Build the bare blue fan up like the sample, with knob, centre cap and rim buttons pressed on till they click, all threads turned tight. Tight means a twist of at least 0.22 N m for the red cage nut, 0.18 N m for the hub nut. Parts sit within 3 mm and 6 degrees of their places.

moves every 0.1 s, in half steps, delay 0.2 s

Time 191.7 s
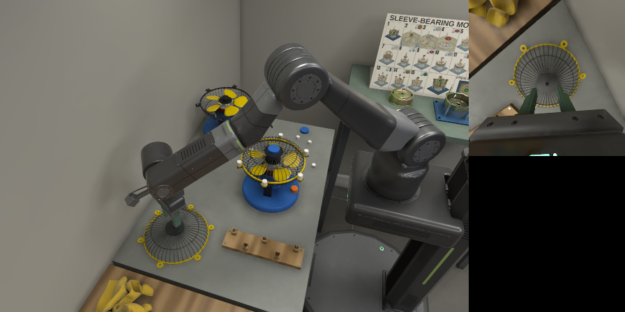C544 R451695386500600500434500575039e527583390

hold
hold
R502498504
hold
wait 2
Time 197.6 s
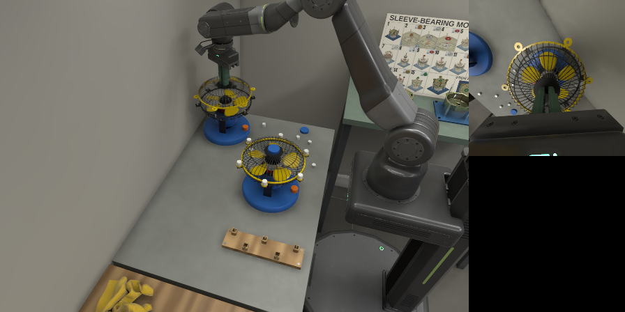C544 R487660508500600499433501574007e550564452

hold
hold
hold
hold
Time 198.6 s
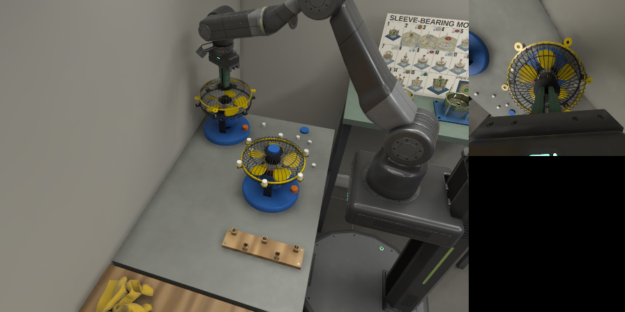C544 R487661508500600500433500574007e550564452

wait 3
R502510498502500502500
R502522498
R500524498
R500520500
R502516500
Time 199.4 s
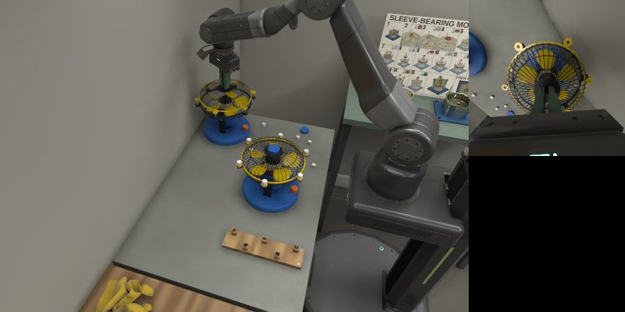C544 R487664508499600500433499574007e549565452

R502514498
R502506498
hold
hold
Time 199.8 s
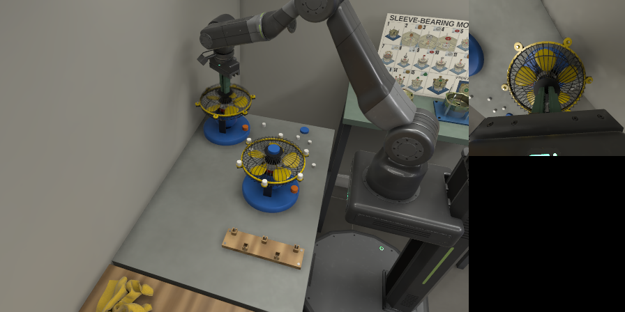C544 R487668508499600500433499574007e548566453

R502500498502500500515
hold
hold
hold
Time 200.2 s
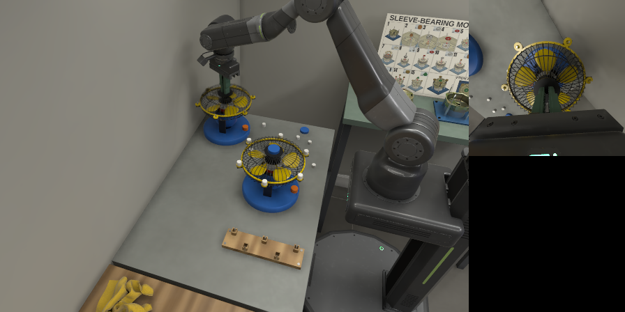C544 R487668508500600501433499574012e548566453

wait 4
R502488498500500500506
R504478496
R517470488498496502500
R534470478498490502500
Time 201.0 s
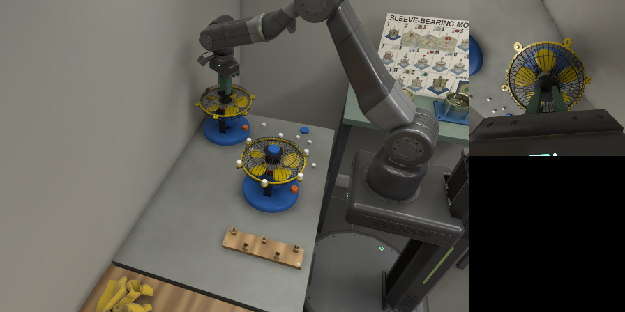C544 R487667508500600501433499574022e549565452

R560480463496484502500
R581494447496480504500
R594506439494476505500
R596516437494474503500
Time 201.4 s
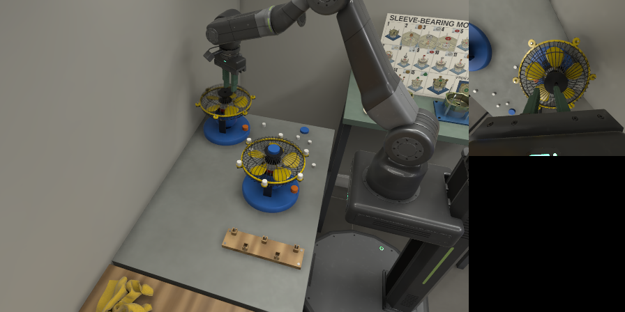C544 R496663503498600499427499568027e559556447

R594528439494474503500
R590538442494474503500
R588546444494476503500
R586552444492476503500
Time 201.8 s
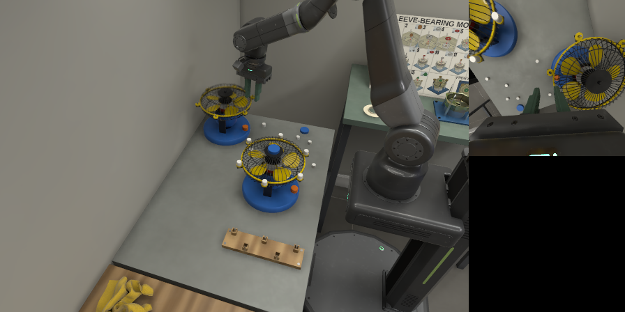C544 R516667490495600495415499553027e570548442

R586554444492474501500
R585556446494474501500
R585556446494476501500
R587556446494476501500
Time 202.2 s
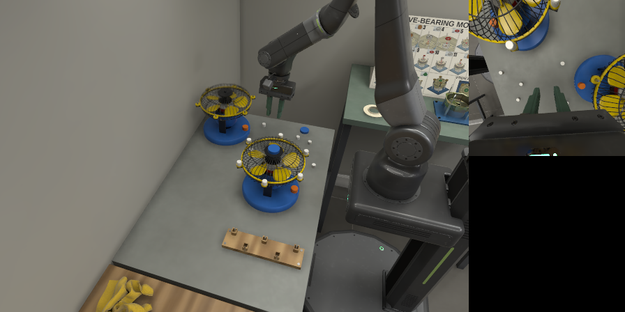C544 R534679478495599489407499537027e574547441

R586556444492476501500
R584556444492476501500
R583556449494476501500
R575554452494478501500
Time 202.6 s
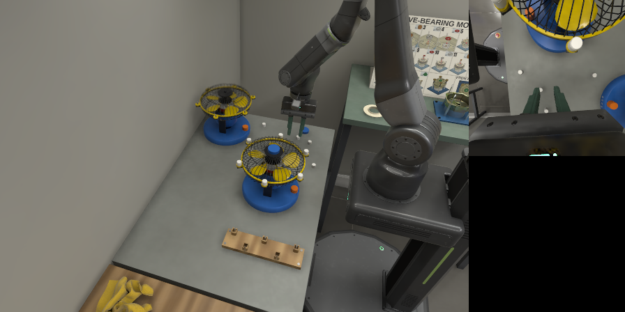C544 R550689468496599484402500522027e573547443

R550546464496484498500
R526538479498492498500
R509522489
hold
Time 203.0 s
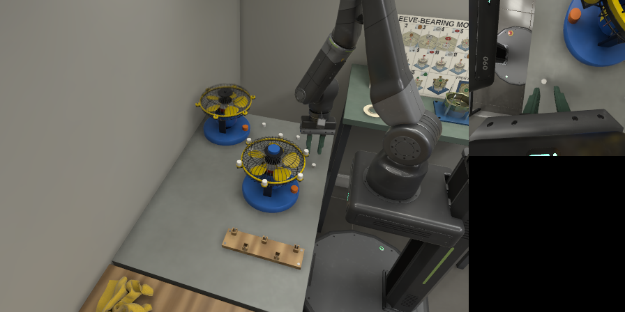C544 R565702458499598479400500506027e566554451

hold
hold
hold
hold
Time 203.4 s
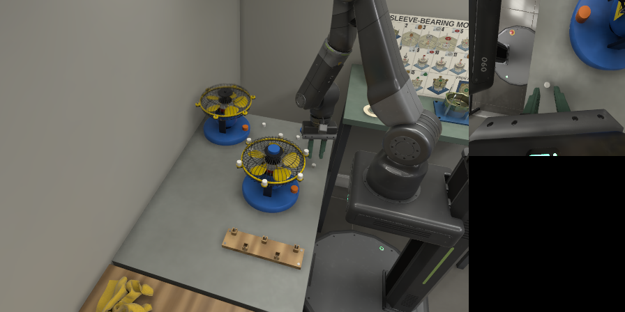C544 R566704457499598479400500506027e565555452

R500500500
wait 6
R502522496
R501544492500500502500
R499546490
R499534492
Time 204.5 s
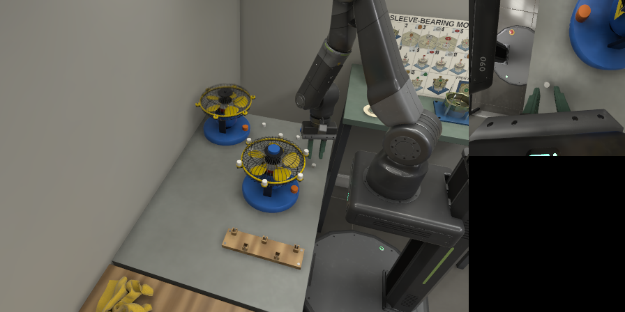C544 R566707457499598479400500506027e560559455

R502518496
hold
hold
R500498498
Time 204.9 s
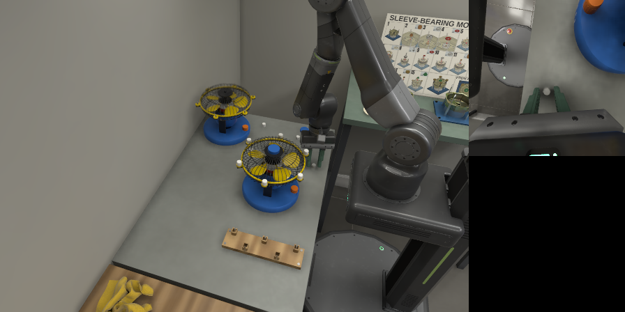C544 R566713456499598479400500506027e556563458

R500498498500500500472
hold
hold
hold
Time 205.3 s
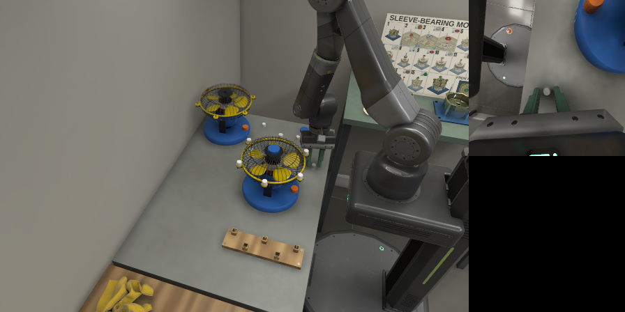C544 R566713456498598479400500506027e556563458

hold
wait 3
R502492500
R500482500
R491464511
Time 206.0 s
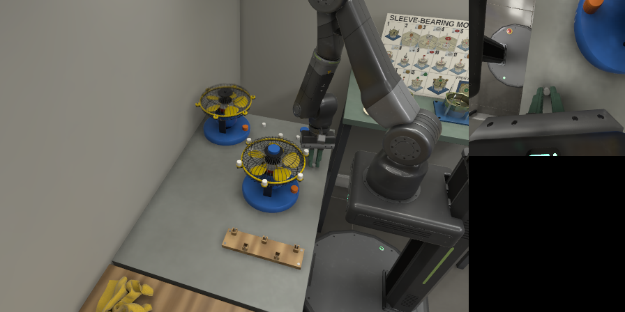C544 R566713456498598479400500506014e557562458

R477448525500502500500
R461442545500504500500
R448444558500506500500
R441444567500508500500
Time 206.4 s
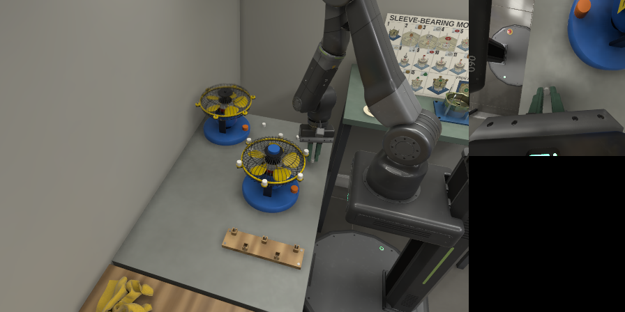C544 R562704460498598479400499507014e565555452

R439444567500508500500
R439444567500506500500
R439444567502506500500
R439444567502506500500
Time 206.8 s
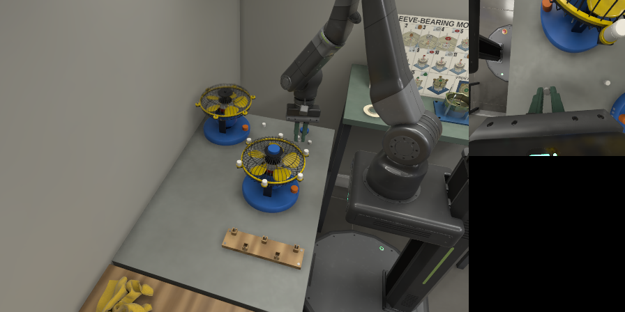C544 R550692474497598479401500512014e570551450

R439444567500508500500
R441446567500508500500
R441446567500506502500
R441444567500506502500
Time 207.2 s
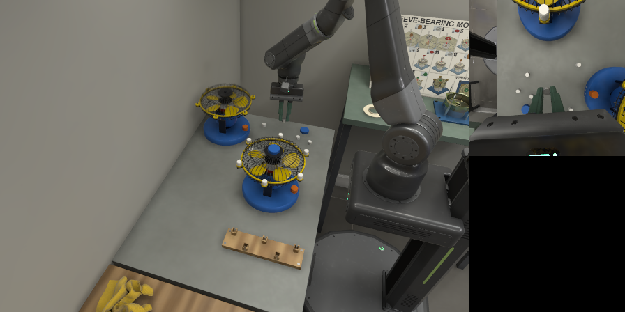C544 R536681489497598479401500517014e571551452

R439446567500508500500
R437448567500508500500
R437454569500506500500
R435466571500506500500
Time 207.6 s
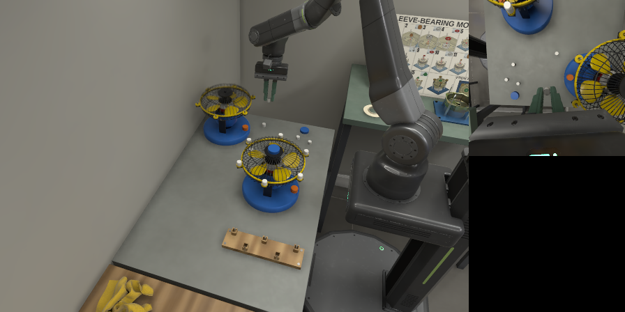C544 R523669503496598479402500522014e567555456

R434480574502508502500
R430496576502508502500
R432508576500506500500
R439516567500506500500
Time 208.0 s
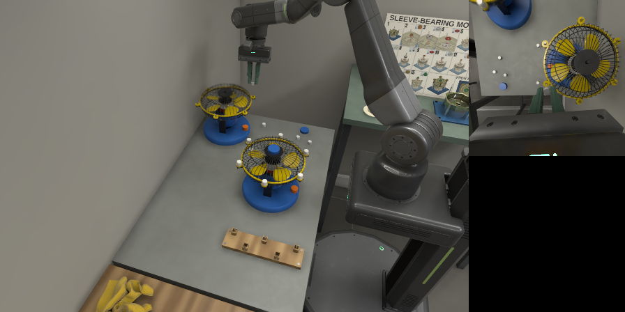C544 R509663519495598480404500527014e559565465

R450518554
R467520532502504502500
R483524512
R494516499
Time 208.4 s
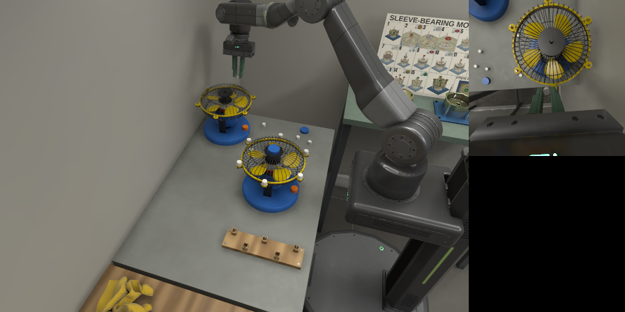C544 R496667533494598480405501530014e551578474

R500504496
hold
hold
hold
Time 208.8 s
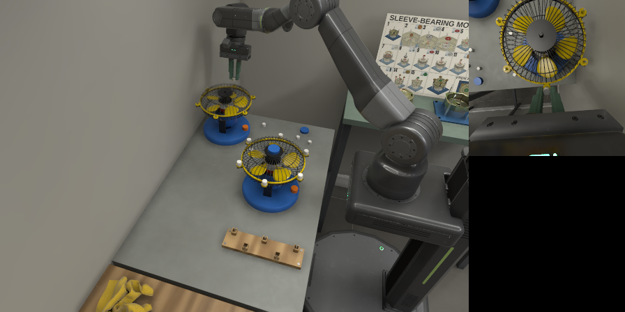C544 R495670534494598480405500531014e550580474

hold
hold
R502498496
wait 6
R502510498500500502500
R502522498
R502524498
R502516498
